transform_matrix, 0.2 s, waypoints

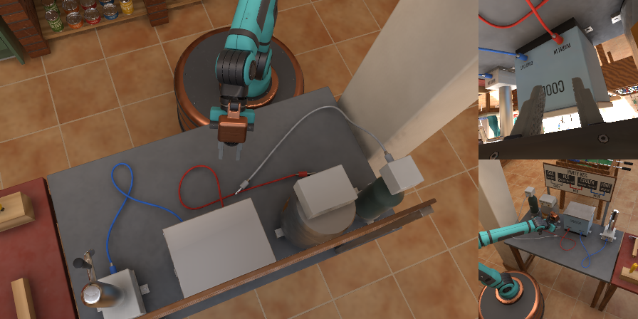R 443 -411 202, 59 -48 -65, 62 78 0, 34. Camera 723 -667 1161, -25 26 -93, 59 80 7
matrix: -0.510 0.625 0.592 0.443 0.403 0.781 -0.477 -0.411 -0.760 -0.005 -0.650 0.202; gripper: 0.034

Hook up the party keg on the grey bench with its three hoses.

matrix: -0.404 0.782 0.475 0.435 0.501 0.624 -0.600 -0.383 -0.765 -0.004 -0.644 0.210
